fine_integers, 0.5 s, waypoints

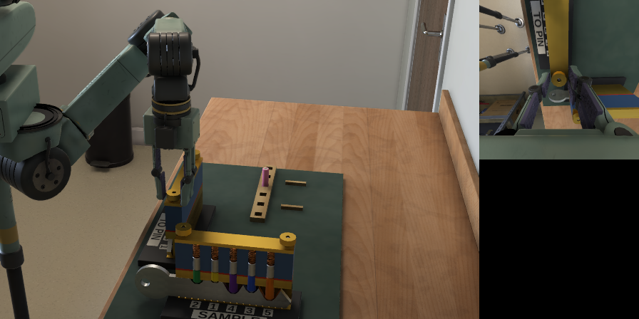R 515 -154 163, 0 0 -100, 98 -19 0, 33. Base. Camera 616 -1220 744, 1 90 -44, 100 0 2
51459,-15414,16311,-24255,-19945,-25,3295,0,0,0

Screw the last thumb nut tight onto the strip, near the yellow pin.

51446,-15430,16314,-24295,-19896,-18,1802,-12,13,1
